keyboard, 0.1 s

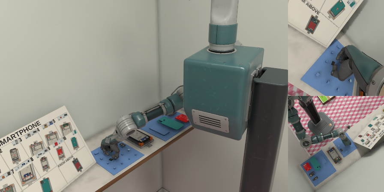R -192 761 1002, 1 100 0, -80 1 60, 9, tips 18 30 106, 18 64 108, 6 43 74, -10 40 66, -22 39 60. Base. Camera 1630, -2 41 91, 100 5 0

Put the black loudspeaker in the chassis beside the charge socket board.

> x1
